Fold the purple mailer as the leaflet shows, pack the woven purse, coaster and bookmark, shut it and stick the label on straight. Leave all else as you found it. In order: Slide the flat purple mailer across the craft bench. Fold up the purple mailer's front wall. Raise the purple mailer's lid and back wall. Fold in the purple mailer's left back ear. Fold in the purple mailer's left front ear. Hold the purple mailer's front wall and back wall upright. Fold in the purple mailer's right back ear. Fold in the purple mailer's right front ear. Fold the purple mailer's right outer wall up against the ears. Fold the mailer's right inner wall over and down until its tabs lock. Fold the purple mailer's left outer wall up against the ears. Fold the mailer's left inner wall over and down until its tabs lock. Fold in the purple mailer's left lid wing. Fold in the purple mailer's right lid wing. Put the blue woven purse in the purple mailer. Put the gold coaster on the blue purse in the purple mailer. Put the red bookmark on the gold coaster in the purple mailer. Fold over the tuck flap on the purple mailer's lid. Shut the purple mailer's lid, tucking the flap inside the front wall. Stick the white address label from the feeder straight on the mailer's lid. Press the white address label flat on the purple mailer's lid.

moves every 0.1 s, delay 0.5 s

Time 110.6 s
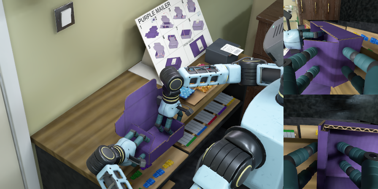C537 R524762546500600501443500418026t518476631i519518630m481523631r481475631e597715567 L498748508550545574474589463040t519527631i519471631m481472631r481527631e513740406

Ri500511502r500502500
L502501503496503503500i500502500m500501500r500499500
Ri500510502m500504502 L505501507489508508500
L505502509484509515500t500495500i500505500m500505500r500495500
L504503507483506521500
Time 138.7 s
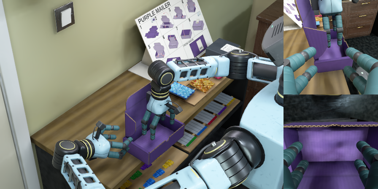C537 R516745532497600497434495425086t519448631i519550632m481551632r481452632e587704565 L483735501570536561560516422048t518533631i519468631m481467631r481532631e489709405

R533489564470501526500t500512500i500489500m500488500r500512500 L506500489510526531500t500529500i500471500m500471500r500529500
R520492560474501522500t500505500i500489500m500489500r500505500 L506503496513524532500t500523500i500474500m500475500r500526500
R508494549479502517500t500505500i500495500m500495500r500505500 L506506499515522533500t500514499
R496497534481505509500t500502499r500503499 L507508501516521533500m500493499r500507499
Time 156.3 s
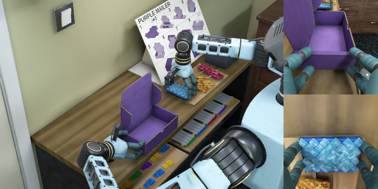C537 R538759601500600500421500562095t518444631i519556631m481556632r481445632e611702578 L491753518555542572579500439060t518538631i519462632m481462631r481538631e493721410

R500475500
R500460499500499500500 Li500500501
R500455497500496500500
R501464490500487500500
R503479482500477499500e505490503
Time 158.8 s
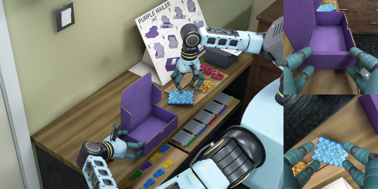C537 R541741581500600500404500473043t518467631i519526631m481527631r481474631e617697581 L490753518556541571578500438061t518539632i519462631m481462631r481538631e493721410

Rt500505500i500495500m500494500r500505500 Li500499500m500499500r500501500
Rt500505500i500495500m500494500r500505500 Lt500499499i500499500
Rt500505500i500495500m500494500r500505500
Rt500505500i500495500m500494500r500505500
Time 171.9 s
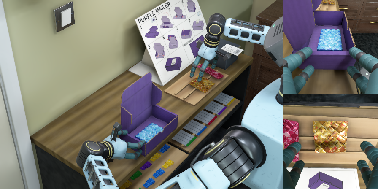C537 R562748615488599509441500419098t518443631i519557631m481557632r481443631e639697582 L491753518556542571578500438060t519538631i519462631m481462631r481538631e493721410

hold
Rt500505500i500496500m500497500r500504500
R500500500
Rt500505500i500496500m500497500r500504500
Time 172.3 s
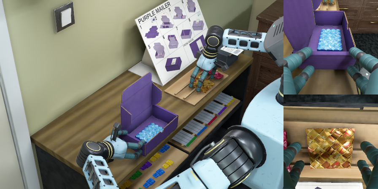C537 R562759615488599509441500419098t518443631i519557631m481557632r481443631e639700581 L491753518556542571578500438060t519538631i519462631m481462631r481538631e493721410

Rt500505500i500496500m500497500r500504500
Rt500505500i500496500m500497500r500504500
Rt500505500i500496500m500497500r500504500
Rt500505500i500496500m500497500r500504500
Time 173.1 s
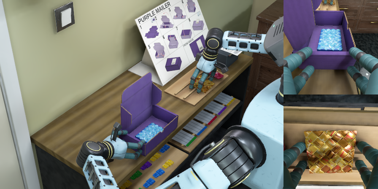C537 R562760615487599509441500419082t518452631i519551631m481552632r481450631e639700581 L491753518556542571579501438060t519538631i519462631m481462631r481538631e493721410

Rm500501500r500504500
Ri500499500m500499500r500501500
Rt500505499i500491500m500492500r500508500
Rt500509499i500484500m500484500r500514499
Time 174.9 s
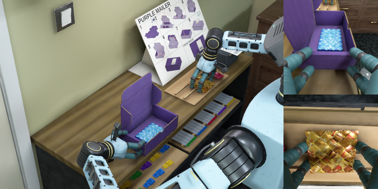C537 R562760615487599509441500419075t518456631i519547631m481547631r481456631e639700581 L491753518555542572579501439060t519538630i519462631m481462631r481538631e493721410

R497471495495502493500
R496470492493503490500
R495473492492503490500
R497481494495502493500 Lt498506500i500499500
R498491496497501496500
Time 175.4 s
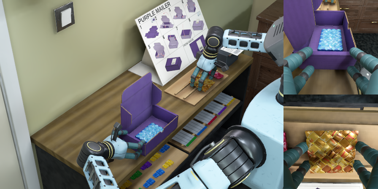C537 R562756615488599509441500420075t518456631i519547631m481547631r481456631e639699582 L491753518555543572579501439060t519538631i519462631m481462631r481538631e493721410

hold
R500500499
Li500499500
hold
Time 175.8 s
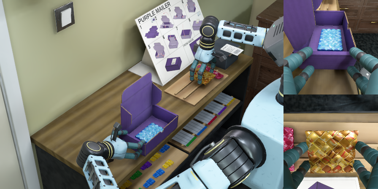C537 R560747612498600501438500421075t518456631i519547631m481547631r481456631e632696582 L491753518556542572579501438060t519538631i519462631m481462631r481538631e493721410

R498499496
R494497488 Lt498506500
R488494474
R482492459
R476490446e488497500
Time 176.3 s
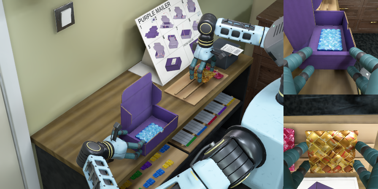C537 R560746612500600500438500422075t518456631i519547631m481547631r481456631e631696582 L491753518556542571579501438060t519538631i519462631m481462631r481538631e493721410

R471488436e481498499
R468488431
R466490430
R466493432
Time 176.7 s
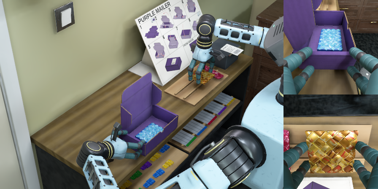C537 R557745605500600500438500422075t518456631i519547631m481547631r481456631e630696582 L491753518556542571579501438060t519538631i519462631m481462631r481538631e493721410

R468497436
R469500440
R469503443
R467503447e459501484
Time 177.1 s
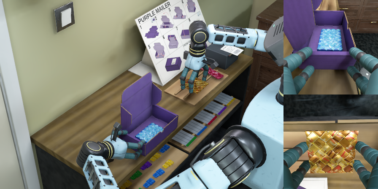C537 R547741583500600501438501422075t518456631i519547631m481547631r481456631e622696582 L491753518556542571579501438060t519538631i519462631m481462631r481538631e493721410

R465504452
R463503457
R461502462 Lt498506501
R461503468
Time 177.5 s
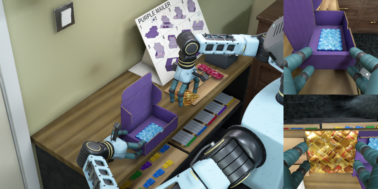C537 R535740562500600500438501422075t518456631i519547631m481547631r481456631e608698578 L491753518556542571579501438060t519538631i519462631m481462631r481538631e493721410

R462504476
R465512486
R468523495 Lt498506500
R476533501
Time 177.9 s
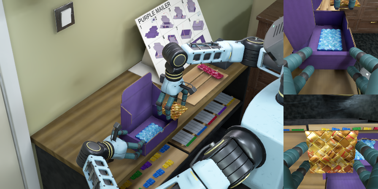C537 R523741546501600500438501422075t518456631i519547631m481547631r481456631e594698571 L491753518556542571579501438060t519538631i519462631m481462631r481538631e493721410

R486538503
R495535503
R500528503
R501518502
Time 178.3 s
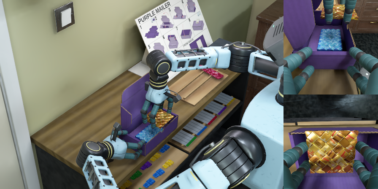C537 R510745540501600500438500422075t518456631i519547631m481547631r481456631e582698562 L491753518556542571578501438060t519538632i519462631m481462631r481538631e493721410

hold
Lt498506499
hold
hold
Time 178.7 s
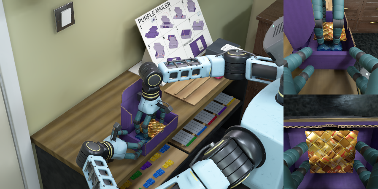C537 R506757540501600500438500422075t518456631i519547631m481547631r481456631e581702559 L491753518556542571578501438060t519538631i519462631m481462631r481538631e493721410

hold
hold
R500500501
hold
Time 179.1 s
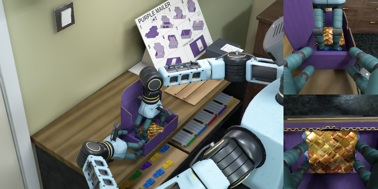C537 R507759541500600500438500422075t518456631i519547631m481547631r481456631e581704559 L491753518556542571579501438060t519538631i519462631m481462631r481538631e493721410

Lt497506501
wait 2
Rt500505500i500492500m500492500r500509500
Rt500501500i500501500m500501500r500501500
Rt500498500i500502500m500502500r500498500
Rt500496500i500504500m500504500r500496500
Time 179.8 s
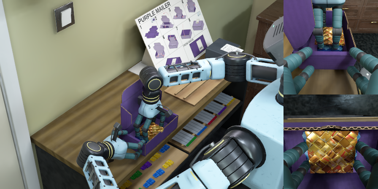C537 R507759541500600500438500422075t518456631i519547631m481547631r481456631e581703559 L491753518556542571579501438060t519538631i519462631m481462631r481538631e493721410

Rt500489500i500508500m500508500r500490500
Li500499501
Rt500494500i500502500m500502500
hold
R501497501r500499500
R501492501
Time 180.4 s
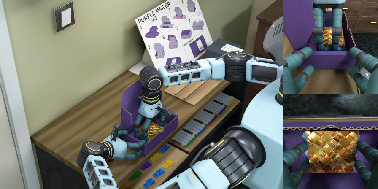C537 R507759541500600500438500422081t518453631i519551631m481550631r481453631e581703559 L491753518556542571579500438060t519538631i519462631m481462631r481538631e493721410

R501479500e501488504
R502464500 Lt498505500
R514457502
R535460506
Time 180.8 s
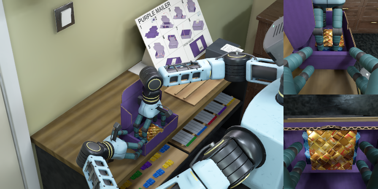C537 R507759541500600500438500422093t518446631i519554631m481554631r481446631e581703559 L491753518556542572579501438060t519538631i519462631m481462631r481538631e493721410

R551471516 Li500499500
R557483530
R554491543t500512500i500488500m500489500r500512500
R551495552e554497530 Li500499500
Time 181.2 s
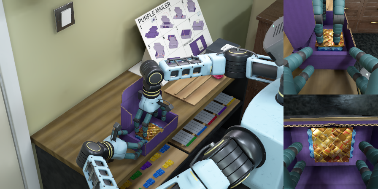C537 R508749541500600500438500422093t518446631i519554631m481554631r481446631e582699561 L491753518556542572579501438060t519538631i519462631m481462631r481538631e493721410

R547497559t500505500i500498500m500498500r500502500
R543498564t500503500i500493500m500493500r500507500
R539499569t500502500i500497500m500496500r500503500 Li500499500
R536500573t500504500i500493500m500494500r500507500 Lt497506499
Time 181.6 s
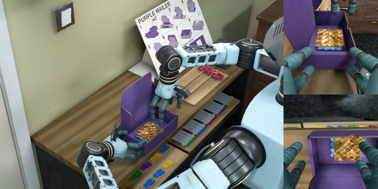C537 R525741549499600500438499422089t518448631i519552631m481552631r481447631e597698573 L491753518556542572579501438060t519538631i519462631m481462631r481538631e493721410

R535501576t500509499i500488499m500489499r500512499
R534501578t500502500i500496500m500497500r500504500 Li500499500
R533502579t500499500i500502500m500502500r500498500e524493503
R531502580e514492502 Lt498505500
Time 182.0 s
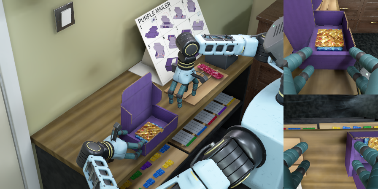C537 R540740570499600500438499422071t518456631i519544631m481544631r481456631e615697581 L491753518556542571579501438060t519538631i519462631m481462631r481538631e493721410

R530502581e505493501
R529502581e496493500 Lt498505501
R527502578
R525502572
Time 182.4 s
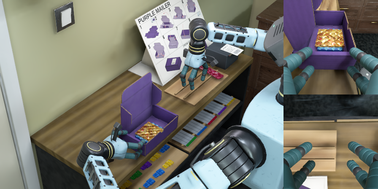C537 R552740596500600499438499421061t518460631i519537631m481538631r481462631e626695582 L491753518555542572579501439060t518538630i519462631m481462631r481538631e493721410

R520501559
R515501544
R509501528 Li500499501
hold
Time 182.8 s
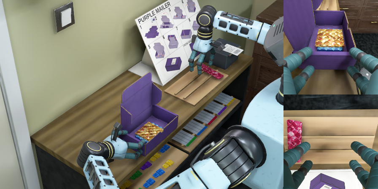C537 R562741623500600498438499422067t518458631i519541631m481542631r481459631e626693583 L491753518556543571579501438060t518538631i519462631m481462631r481538631e493721410

hold
hold
R500500500
hold
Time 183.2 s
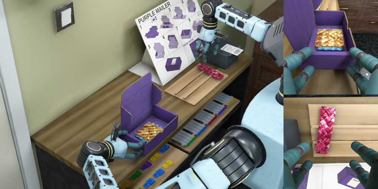C537 R568741640499600498438498422067t518458631i519541631m481542631r481458631e616690581 L491753518556542571579500438060t518538631i519462631m481462631r481538631e493721410

R500502500t500499500i500501500r500499500
R499514499
R499528499500501500500
R500538499
R500541499
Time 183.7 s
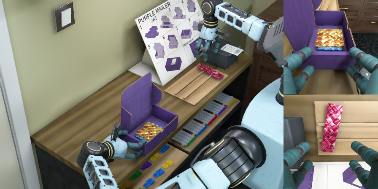C537 R569741642500600500438500422067t518458631i519541631m481542631r481458631e615690581 L491753518556542571579501438060t519538631i519462631m481462631r481538631e493721410

R500536499501500500500
R500529499
R500517500
R500508499
